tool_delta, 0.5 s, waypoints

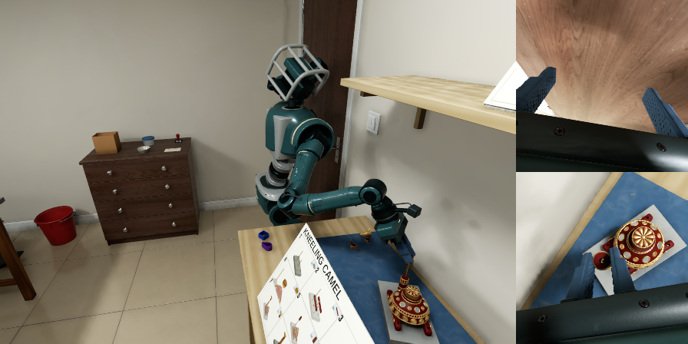R 413 553 626, 48 81 -33, -58 1 -81, 21. L 243 325 1813, 77 55 32, 37 3 -93, 110. Base. Camera 733, -1 41 91, 100 3 0

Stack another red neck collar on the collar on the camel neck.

R494499511500500500479 B500500500
